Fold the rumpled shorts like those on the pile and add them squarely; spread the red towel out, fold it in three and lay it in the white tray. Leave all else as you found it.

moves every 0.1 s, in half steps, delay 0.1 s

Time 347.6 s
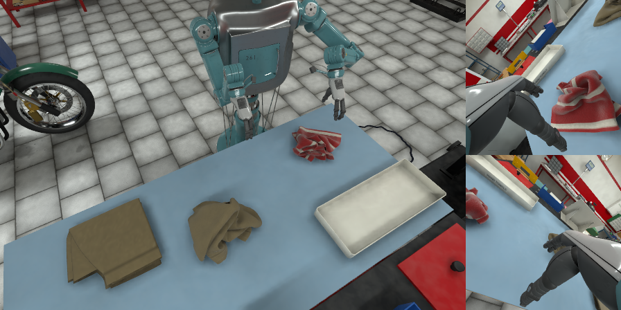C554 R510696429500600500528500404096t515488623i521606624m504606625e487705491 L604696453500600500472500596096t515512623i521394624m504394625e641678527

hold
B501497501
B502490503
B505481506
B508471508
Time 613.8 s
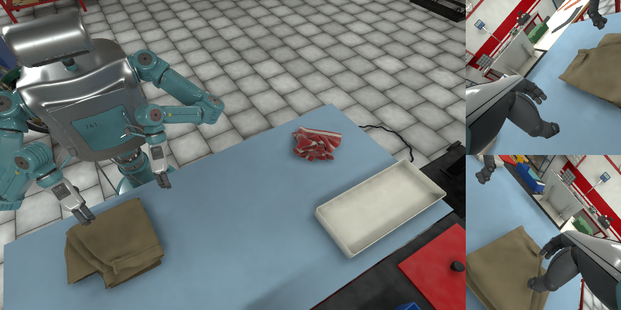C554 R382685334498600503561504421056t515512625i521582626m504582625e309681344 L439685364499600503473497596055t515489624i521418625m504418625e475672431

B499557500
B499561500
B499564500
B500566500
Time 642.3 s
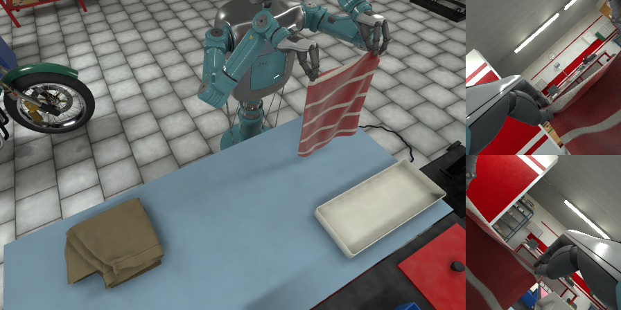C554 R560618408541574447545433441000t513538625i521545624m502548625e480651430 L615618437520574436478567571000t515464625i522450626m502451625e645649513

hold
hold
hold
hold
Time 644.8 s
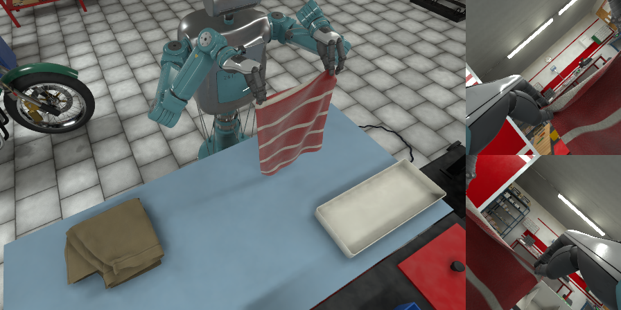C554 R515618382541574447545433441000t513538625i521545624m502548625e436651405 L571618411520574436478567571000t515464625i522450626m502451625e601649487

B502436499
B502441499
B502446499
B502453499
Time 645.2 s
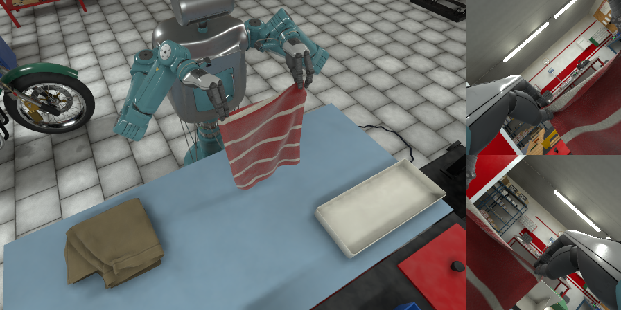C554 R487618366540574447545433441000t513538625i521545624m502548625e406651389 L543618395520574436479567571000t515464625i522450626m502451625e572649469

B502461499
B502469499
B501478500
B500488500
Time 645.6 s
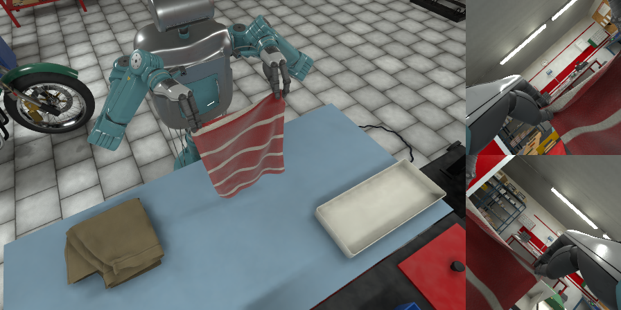C554 R474618359540574447544433441000t513538625i521545624m502548625e395651382 L529618387520574436479567571000t515464625i522450626m502451625e561649463

hold
hold
hold
hold
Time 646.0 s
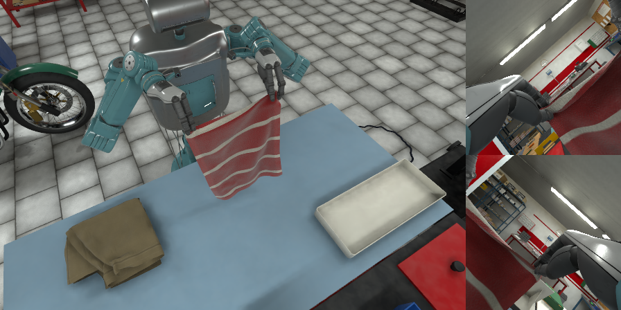C554 R472618358540574447545433441000t513538625i521545624m502548625e392651381 L527618386520574436479567571000t515464625i522450626m502451625e558649462

hold
hold
hold
hold
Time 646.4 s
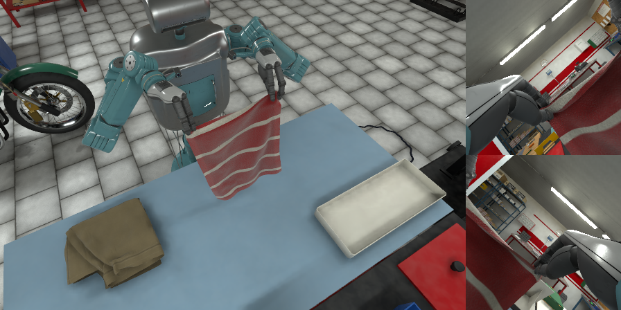C554 R471618357540574446544433441000t513538625i521545624m502548625e392651381 L527618386520574436479567571000t515464625i522450626m502451625e558649462

hold
hold
hold
hold
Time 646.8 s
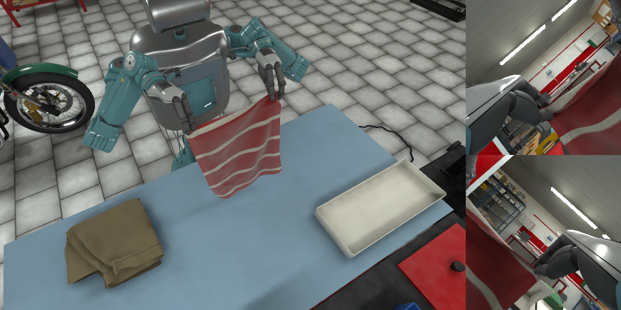C554 R471618357540574446544433441000t513538625i521545624m502548625e392651381 L527618386520574436479567571000t515464625i522450626m502451625e558649462

hold
R507500490498500500500 L507502490498500500500
R513500479496500498500 L513502479496500500500
R522502467496500496500 L522506467494500498500
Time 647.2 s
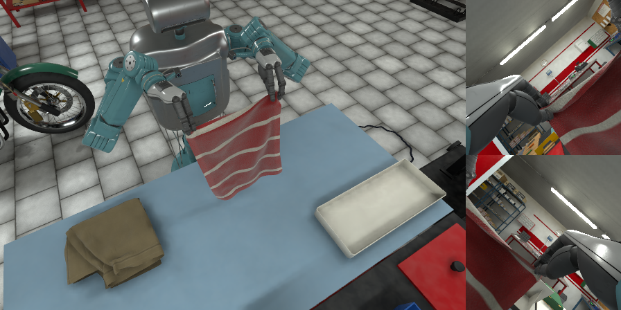C554 R472618357540574446544433441000t513538625i521545624m502548625e392651381 L527618385520574435479568571000t515464625i522450626m502451625e558649462

R527500458494500496500 L529506460492500498500
R529500452492500496500 L533506454492500498500
R533500448492500494500 L535506450490500497500
R535500446492500494500 L535506448490500497500
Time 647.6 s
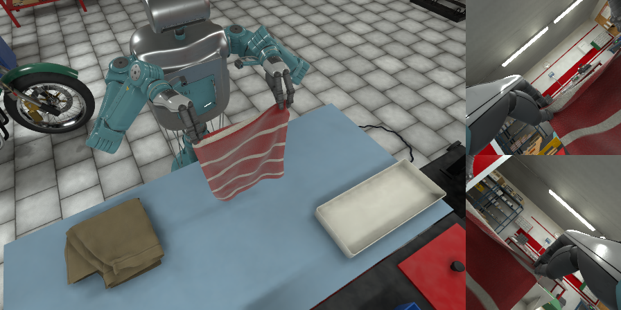C554 R477618348542571443543429444000t513538625i521545624m502548625e395653381 L533619377521570432480571567000t515464625i522450626m502451625e558652462

R533500446490500493500 L535508446490498497500
R533500446490500493500 L535508446490498497500
R533500446490500493500 L535506448488500495500
R535500446490498493500 L537506448488500495500e496508498
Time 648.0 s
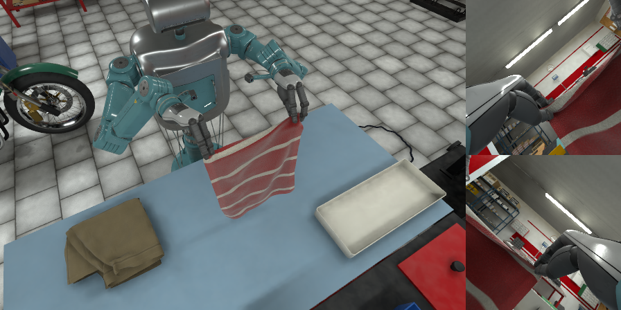C554 R485618336545565439539424448000t513538625i521545624m502548625e399655382 L541621365522565428480576562000t515464625i522449626m502451625e557655461

R535500446492498494500 L537508448490500497500e494500494
R533500446492500494500 L535508448490500497500
R533498446490500493500 L535506448490500497500
R533500446490500493500 L537508446490500497500
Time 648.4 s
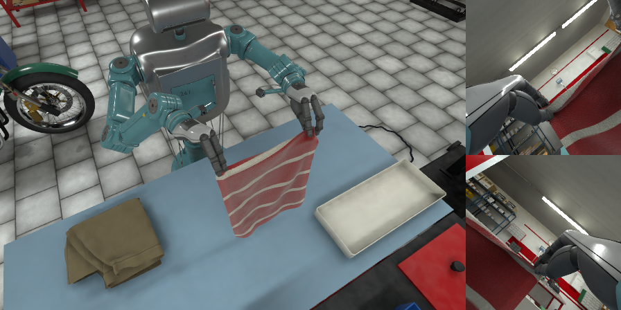C554 R493617323549559436536419453000t513538625i521545624m502548625e407654382 L549622352524559423483581556000t515463625i522449626m502451625e554656458

R533500446492500494500 L535506446488500497500
R533500446492500494500 L535508448488498497500
R533500446490500493500 L535506450490498497500
R531500450490500493500 L533506452490500497500
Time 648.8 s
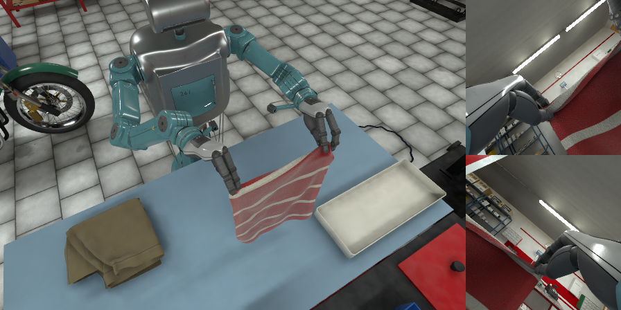C554 R500617313551554433533416457000t513538625i521545624m502548625e413652384 L556623342525553419484585551000t515463625i522449626m502451625e551656455

R529500456492500494500 L531504458492500498500
R522498463 L524506465494500498500
R516500473496500498500 L518502475494500498500
R507500486 L509502487
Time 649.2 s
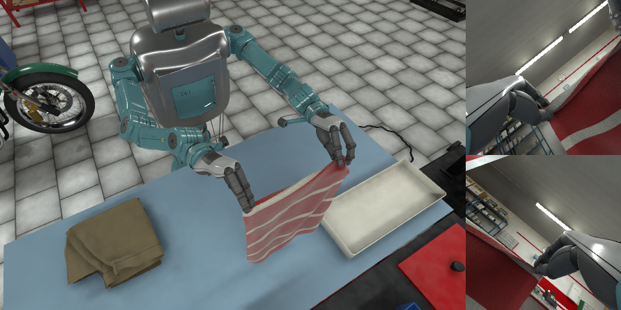C554 R507617302554548431529412462000t512539625i521545624m502548626e424646387 L563624332526548416486588546000t515463625i522449626m502451625e544652449

hold
hold
hold
hold
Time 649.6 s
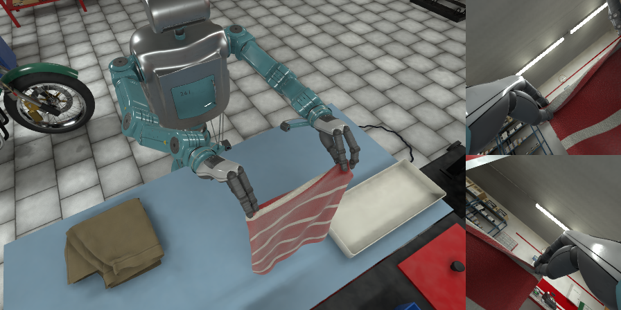C554 R507617302554547430529412463000t512539625i521545624m502548626e424645387 L564624331526547416486588545000t515463625i522449626m502451625e544651449

hold
hold
hold
hold
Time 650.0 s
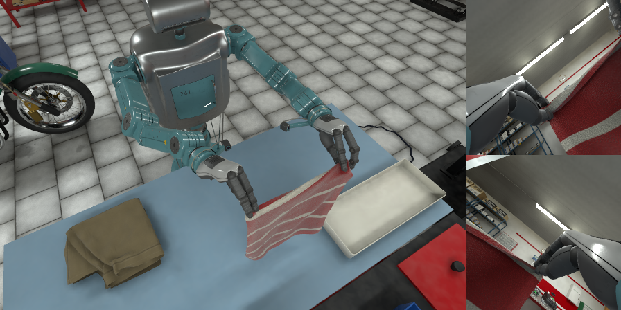C554 R507617301554547430529412463000t512539625i521545624m502548626e424645387 L564625331526547416486588545000t515463625i522449626m502451625e544651449

L502498500
hold
hold
hold
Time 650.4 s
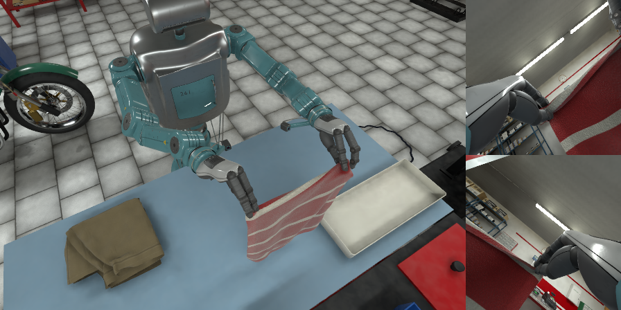C554 R507617302554547430529412463000t512539625i521545624m502548626e424645387 L564624331526547416486588545000t515463625i522449626m502451625e544651449

hold
hold
hold
hold
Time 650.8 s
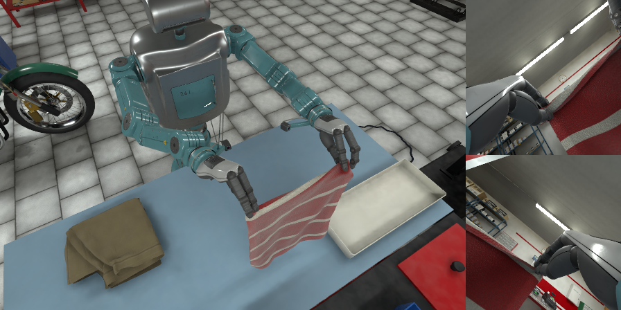C554 R507617301554547430529412463000t512539625i521545624m502548626e424645387 L564624331526547416486588545000t515463625i522449626m502451625e544651449

hold
hold
hold
hold
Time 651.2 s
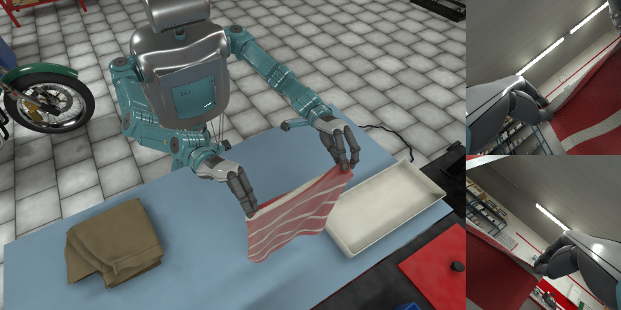C554 R507617301554547430529412463000t512539625i521545624m502548626e424645387 L564624331526547416486588545000t515463625i522449626m502451625e544651449

hold
hold
hold
hold
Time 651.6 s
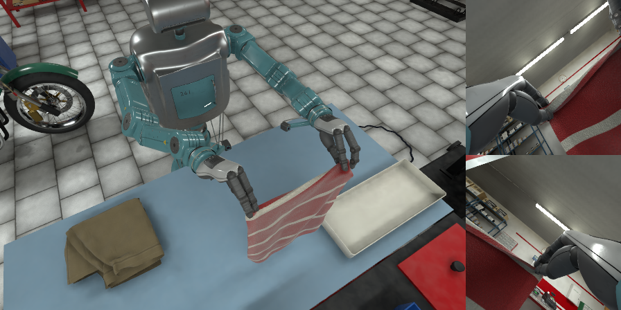C554 R507617301554547430529412463000t512539625i521545624m502548626e424645387 L564624331526547416486588545000t515463625i522449626m502451625e544651449

hold
hold
hold
hold
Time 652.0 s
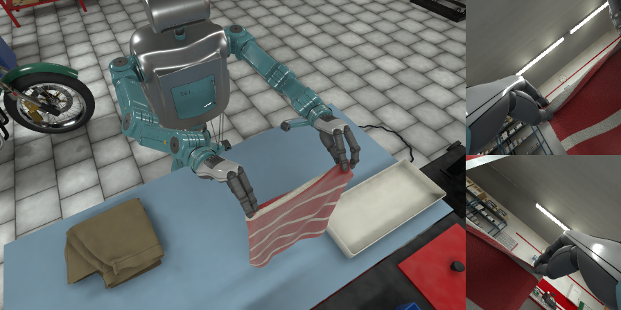C554 R507617301554547430529412463000t512539625i521545624m502548626e424645387 L564624331526547416486588545000t515463625i522449626m502451625e544651449

hold
hold
hold
hold
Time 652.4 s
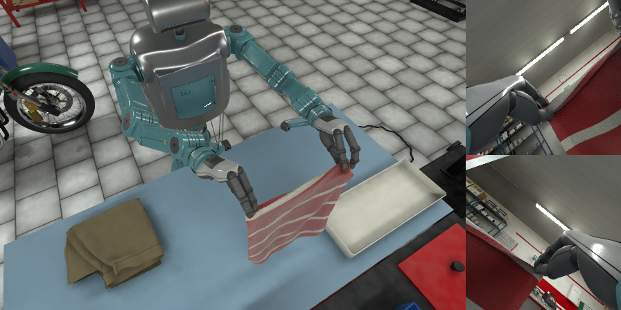C554 R507617301554547430529412463000t512539625i521545624m502548626e424645387 L564624331526547416486588545000t515463625i522449626m502451625e544651449

hold
hold
hold
hold
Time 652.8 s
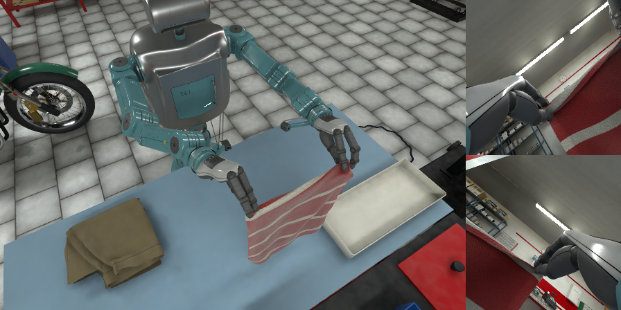C554 R507617301554547430529412463000t512539625i521545624m502548626e424645387 L564624331526547416486588545000t515463625i522449626m502451625e544651449

hold
hold
hold
hold
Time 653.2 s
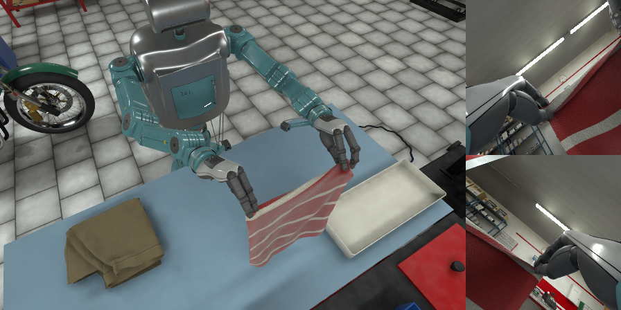C554 R507617301554547430529412463000t512539625i521545624m502548626e424645387 L564624331526547416486588545000t515463625i522449626m502451625e544651449

hold
hold
hold
hold
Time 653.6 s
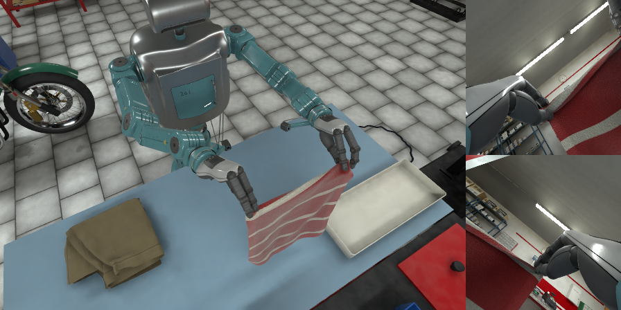C554 R507617301554547430529412463000t512539625i521545624m502548626e424645387 L564624331526547416486588545000t515463625i522449626m502451625e544651449

hold
hold
hold
hold
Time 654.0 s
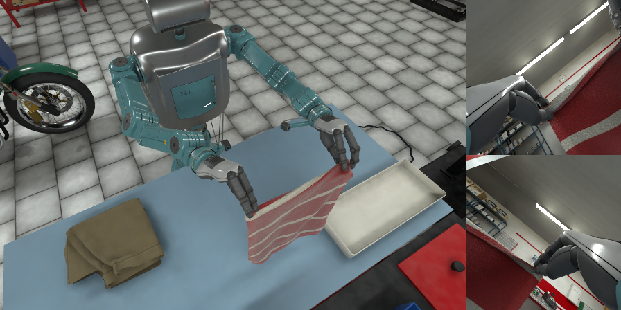C554 R507617301554547430529412463000t512539625i521545624m502548626e424645387 L564624331526547416486588545000t515463625i522449626m502451625e544651449

hold
hold
hold
R498510504 L500510504502500500500
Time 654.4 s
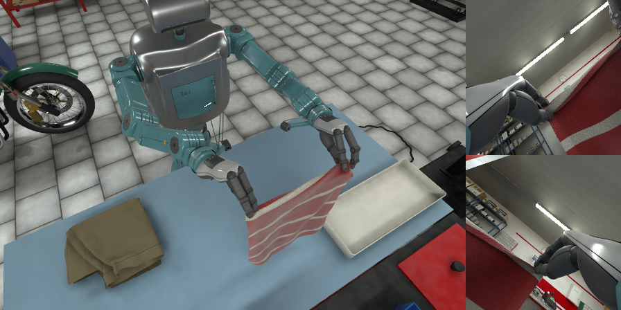C554 R507617301554547430529412463000t512539625i521545624m502548626e424645387 L564624331526547416486588545000t515463625i522449626m502451625e544651449

R496522508504502502500 L497522510504500500500
R491536511506502502500e477528491 L493536514506500502500
R489542517506500504500e471534490 L493544518506498502500
R487548521508500506500 L491550521508498502500
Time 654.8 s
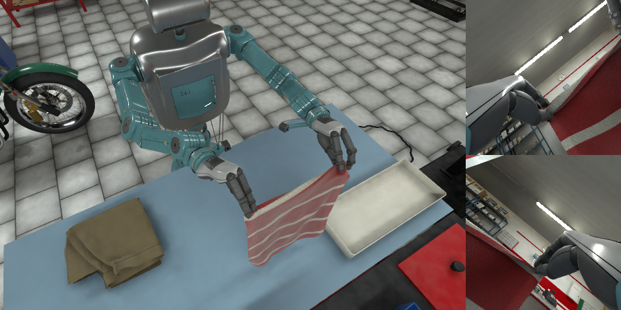C554 R506622304553550431530413460000t512539625i521545624m502548626e420651386 L563630333526550417485587547000t515463625i522449626m502451625e546657451

R486550525508500506500 L489552523510500503500
R486550529508500506500 L488550527510500503500e522530525
R484550531508500506500 L486548529510500503500e520530525
R482546533510500507500 L484546531510500503500e518530525
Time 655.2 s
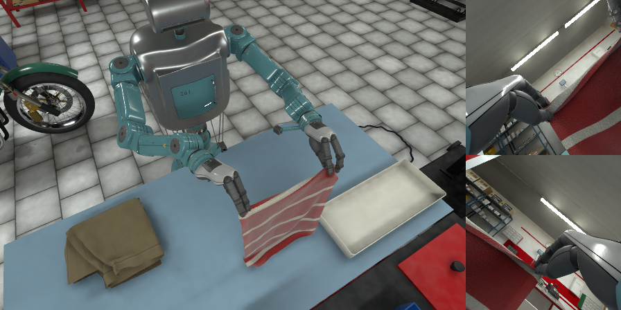C554 R504632308551555434533416456000t512539625i521545624m502548626e415659385 L560639337526555420483584552000t515463625i522449626m502451625e549663455

R480544535510500507500 L484544533510500505500
R480542537508500506500 L482542535510500505500
R480540539508500506500 L482540537510500503500
R477540541508500506500 L482540539510500503500
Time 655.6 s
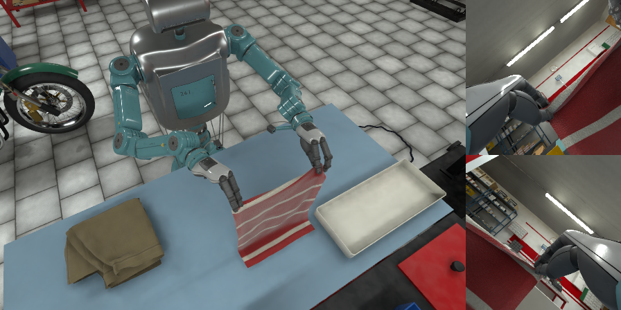C554 R500642316548561437537421452000t512539625i521545624m502548626e409667385 L557649345524561424481579558000t515463625i522449626m502451625e552670461

R477540543510500507500 L480538539510500503500
R477538543510500507500 L480538539512500503500
R477536543508500506500 L479536541512500503500
R477538543508500506500 L479536543510500503500
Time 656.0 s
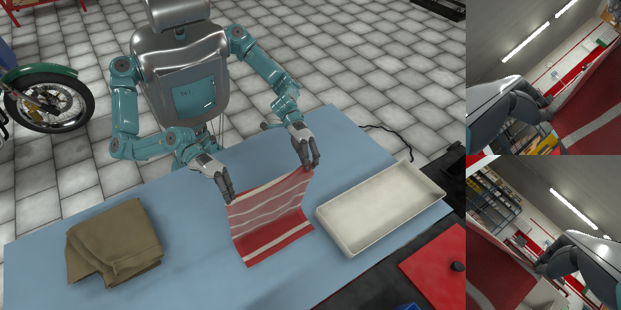C554 R495650325545567441540425447000t512539625i521545624m502548626e403673386 L552657353523566429480575563000t515464625i522449626m502451625e555675466

R477538545510500507500e468518506 L479536541510500505500
R475538545510500507500 L479538541510500505500
R475538543508500506500 L477538541510500503500
R477540543508500506500 L479538541510500503500
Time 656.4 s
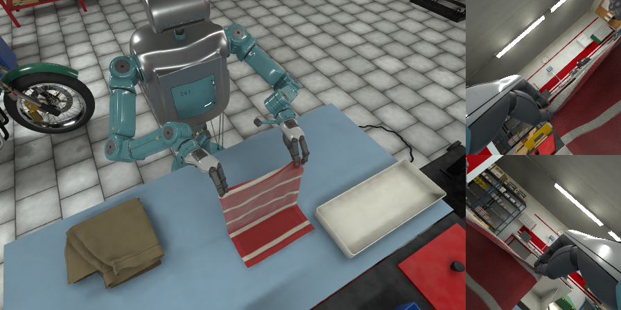C554 R490658335542572445543430443000t512539625i521545624m502548626e396678388 L547665362521572434478570568000t515464625i522449626m502451625e556680472

R479540541510500507500 L482538539510500503500e510510527
R479542541510500507500 L482540539510500503500e510510527
R480542539508500506500 L482540537510500503500
R480542539508500506500 L482542537510500503500
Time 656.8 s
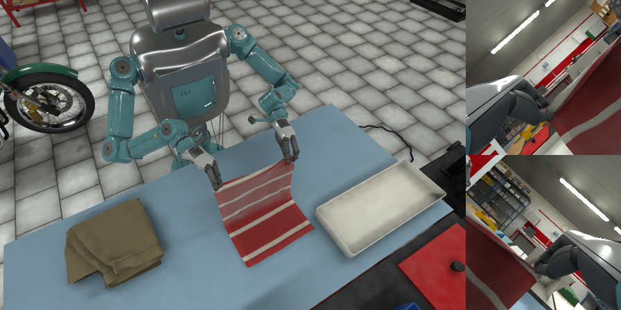C554 R485669345539577450547436438000t513539625i521545624m502548626e390684391 L542675372520577439476564573000t515464625i522450626m502451625e558684479

R480542539508500506500 L482542537510500503500
R480544539508500506500 L480542537510500503500
R480544539508500506500 L482542537510500503500
R480544539508500506500e475514512 L482544537510500503500
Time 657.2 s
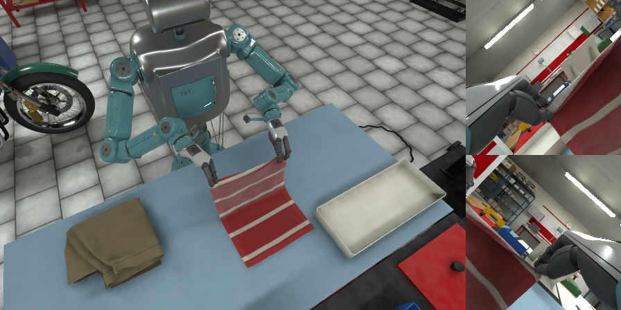C554 R480678354535581454549442435000t513539625i521545624m502548626e385688394 L538684380518581445475558577000t515464625i522450626m502451625e558688485

R480544539508500506500 L482544537508500502500
R480542537508500504500 L482542535508500502500
R480544537508500504500 L482542535510500503500
R480544537508500506500 L482542537510500503500
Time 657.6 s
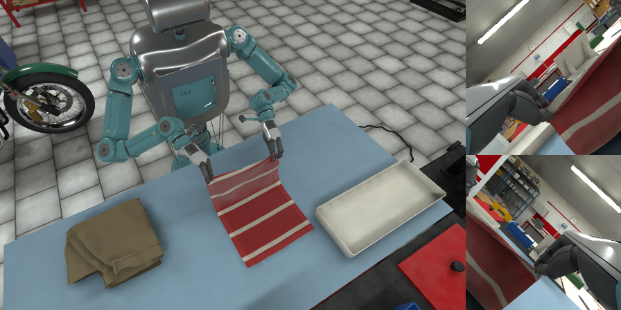C554 R476686361533584457551446433000t513539625i521545624m502548626e382691397 L535692387517584449474554580000t515464625i522450626m502451625e558691489

R480544537508500506500 L482542537510500503500
R480544537508500506500 L482542535510500503500e500508524
R480544539508500506500 L482542535510500503500e500508524
R480544539508500506500 L482542537508500502500e498510526
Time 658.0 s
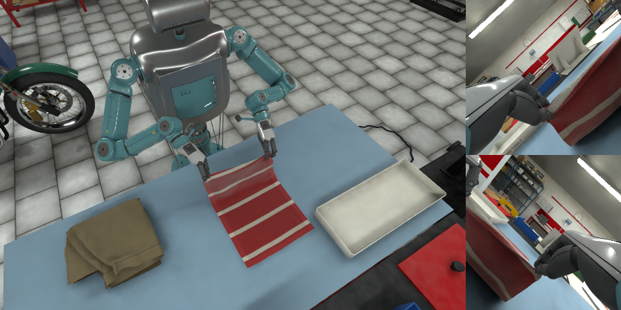C554 R472696369529588462553452430000t513539625i521545624m502548626e377695401 L530701395515588455473548584000t515464625i522450626m502451625e557694494

R480544537508500506500 L482542537508500502500
R480544537508500506500 L482540535510500505500
R480544539508500506500 L484540533512500503500
R482544539508500506500e479508517 L484540533510500503500
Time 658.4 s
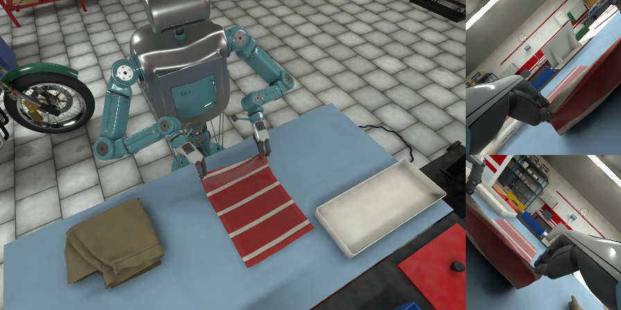C554 R467706378525591467555459427000t513539625i521545624m502548626e372699407 L526711403512591461472541587000t515464625i522450626m502452625e556697501

R480546537508500506500 L484540533510500503500
R480546537510500507500 L482540533510500503500
R480544537510500507500 L482538533510500503500
R480544539508500506500 L484536535510500503500
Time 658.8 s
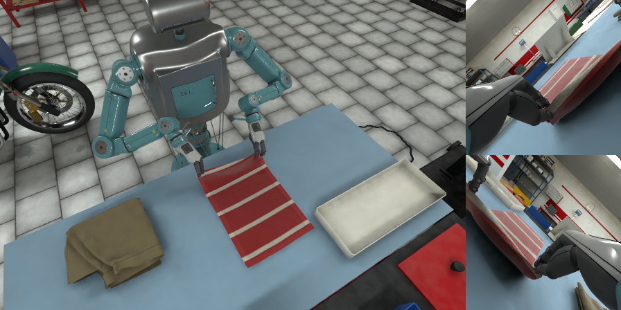C554 R463716387521594473557466425000t513539625i521545624m502548626e368701411 L522720411511594467472534589000t515464625i522450626m502452625e555700505

R480542539508500506500 L484536535512500503500
R479542541508498506500 L482534537510500503500
R480540539508498506500 L482530537510500503500
R480536539508500506500 L482528537510500503500
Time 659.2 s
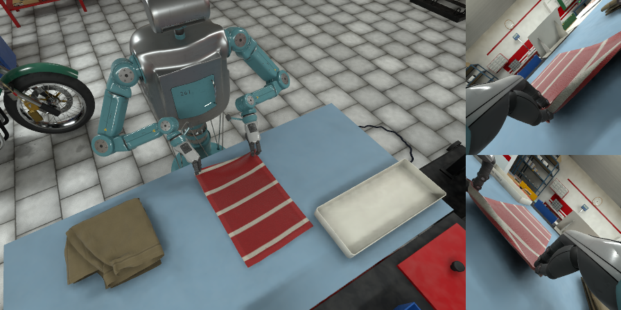C554 R458725395517596478558473424000t513540625i521546624m502548626e364703417 L518727419509596474471527592000t515464625i522450626m502452625e553702510

R482530535508500506500 L484524533508500502500e499502514
R484526527506500504500 L486518527506500502500
R489520521504500502500 L491512519
R493510512 L495506512504500500500
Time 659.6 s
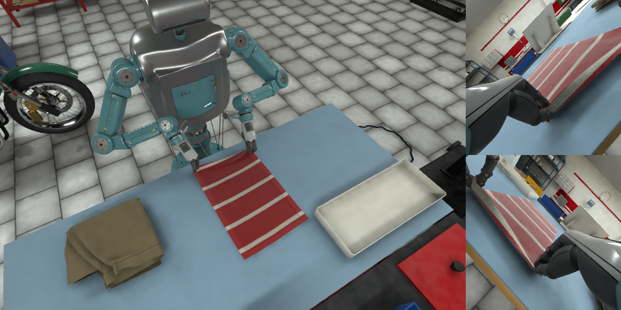C554 R455731402514597482559478422000t513540625i521546624m502548626e362704420 L515731425507597479471522593000t515464625i522450626m502452625e553702512

hold
hold
hold
R498498500502500502500t505526489i498487494m503492496 L500498502t503473488i497518492m502505497
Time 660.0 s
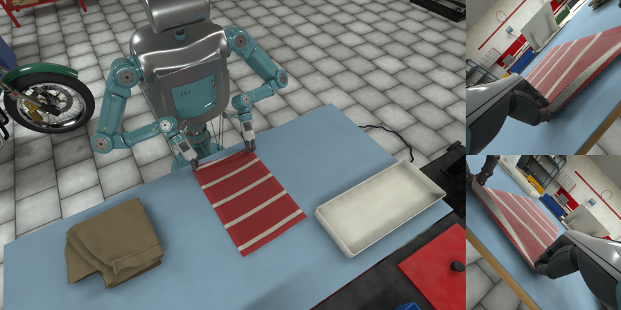C554 R454732403513598483559479422000t513540625i521546624m502548626e361704421 L514732427507598480471521593000t515464625i522450626m502452625e552702513

Rt503505497i500504500m502506499 L498498504502500502500t501491496i499500499m501493500
R498498500502500502500t502485500i502524502m500523500 L498498506504500502500t500513499i500482501m501481501
R500498500504500504500t502478501i501530502m500527500 L498498506t500521500i500473500m500472502
R500498500t502472500i499530499m500523499 L498498506504500500500t500525500i499473498m502476500
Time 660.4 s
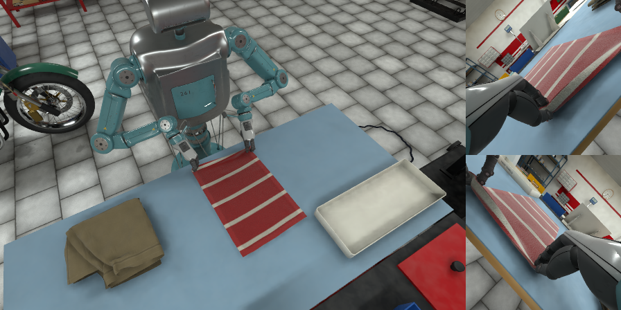C554 R453732404511598485559481422009t514536624i522557626m504561626e362704420 L513732428506598482470519594011t515467624i522442626m503440625e552702513

R500498500502500502500t501484500i499516499e503494490 L496498508t500515500i499484498m501485499
R500500502504500502500t500493499i499506499e503494490 L496498506504500502500t500505500i499495499m501495499
R500498502504498502500t500499500m500501500e504498494 L494498508
R500498502504498502500i500499500e504502496 L496498506504500502500t500499500
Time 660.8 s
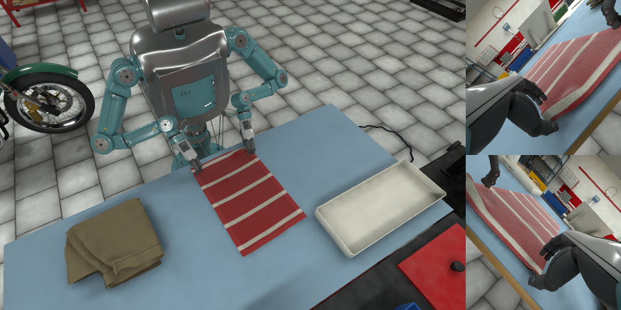C554 R453732404510599487560484421049t515515624i521579625m504578625e362703419 L513732429505599484470516594050t515486624i521421625m504421625e552702513

Re504500496 L496498508
R500500500502500502500 L496498506502500500500
R500500502504500502500 L496500508504500500500
R498498502504500502500 L496500508504500502500
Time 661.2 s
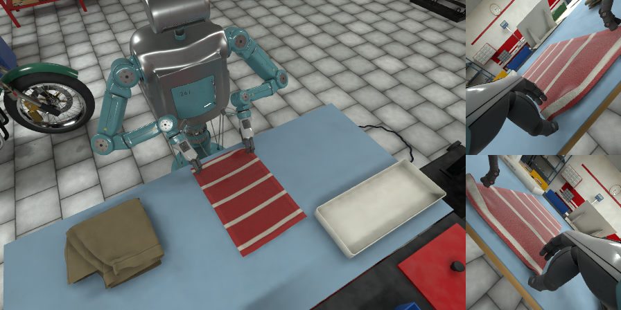C554 R453732404508599489561487422049t515515624i521578625m504578625e363704418 L511732431504599487470514594048t515485624i521421625m504421625e552703513

R498498502502500502500 L496500508504500502500
R500500502502500502500 L496500508
R500500502504500502500 L496498506504500500500
L498498504
